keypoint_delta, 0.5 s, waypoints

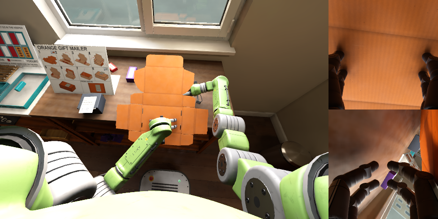R 87 650 507, -89 46 7, -44 -78 -44, 13, tips 19 -15 147, 18 15 146, -18 14 146, -18 -15 147. L -6 683 316, 4 87 49, -100 5 -1, 126, tips 19 73 147, 18 -74 147, -18 -74 146, -18 75 146. Base. Head 4 59. Camera 700, 0 86 52, 100 0 0

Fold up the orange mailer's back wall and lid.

R496494495512517498503509501t500500500i500501500m500500500r500501500 L503497536499520436490529440t500500500i500500500m500502502r500498501 B500500500 E500499
